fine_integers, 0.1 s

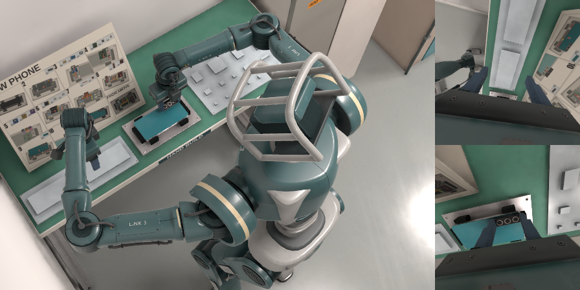R 480 -12 46, 0 -1 -100, -15 -99 1, 51. L 484 301 121, 0 0 -100, 99 -16 0, 80. Base. Camera -268 618 1725, 29 -34 -90, -71 -70 4
47968,-1185,4560,31213,-2432,-14,5114,48358,30134,12064,23941,20315,-29,8016,0,0,0

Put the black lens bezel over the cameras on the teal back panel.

48034,-1251,4363,31213,-2435,-14,4723,48362,30137,12063,23935,20314,-39,8016,0,1,0
